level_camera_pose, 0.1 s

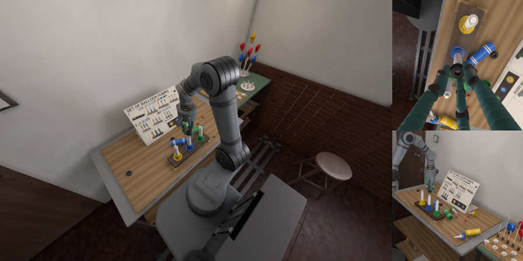R -46 630 501, 0 100 0, -97 0 -25, 32. Base. Camera 850, 0 78 63, 100 0 0
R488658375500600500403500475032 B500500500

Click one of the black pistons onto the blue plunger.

R488662375500600499403500475000
